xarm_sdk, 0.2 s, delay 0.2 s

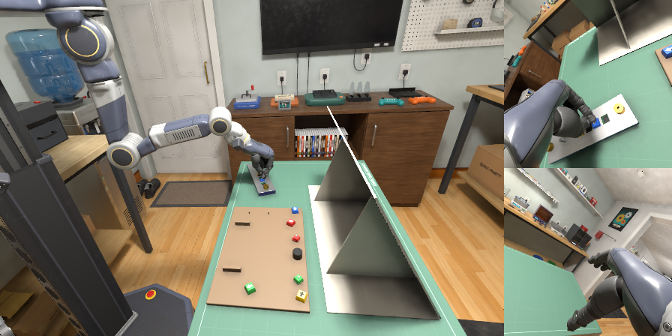R 484 -237 250, 64 -4 -77, 76 -6 64, 96, tips 15 -12 123, 21 106 124, 4 106 125, -13 107 122, -28 104 102. L 437 414 34, 2 2 -100, -77 -64 -3, 0, tips 8 -49 121, 18 -44 123, 6 -44 68, -10 -41 61, -22 -40 55. Base. Camera 734 -235 471, -40 77 -49, 90 43 -7
right.set_servo_cartesian([484.0, -237.5, 249.5, 140.0, -0.1, 85.9])
right.set_gripper_position(850)
right.move_thumb(14.9, -12.1, 123.0)
right.move_index(21.1, 105.7, 124.2)
right.move_middle(4.0, 106.4, 125.3)
right.move_ring(-12.5, 106.7, 121.6)
right.move_little(-28.1, 104.4, 102.2)
left.set_servo_cartesian([437.0, 414.4, 33.9, -178.6, 0.1, -50.3])
left.set_gripper_position(0)
left.move_thumb(8.1, -48.5, 120.8)
left.move_index(18.3, -44.5, 122.7)
left.move_middle(6.4, -43.5, 68.4)
left.move_ring(-10.0, -40.6, 61.4)
left.move_little(-21.7, -39.9, 55.4)
base.move(0.0, 0.0, 0.0)

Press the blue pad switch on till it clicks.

right.set_servo_cartesian([484.9, -236.5, 249.6, 140.0, -0.1, 85.9])
right.move_thumb(14.9, -12.0, 123.1)
right.move_index(21.1, 105.6, 124.3)
right.move_middle(3.9, 106.3, 125.3)
right.move_ring(-12.6, 106.7, 121.6)
left.set_servo_cartesian([434.2, 408.1, 43.3, -180.2, -0.1, -50.9])
left.set_gripper_position(101)
left.move_thumb(13.1, -28.5, 123.6)
left.move_index(16.1, -67.6, 125.5)
left.move_middle(6.4, -43.6, 73.8)
left.move_ring(-9.9, -39.7, 65.5)
left.move_little(-20.8, -39.2, 59.0)
base.move(0.0, -0.1, 0.0)
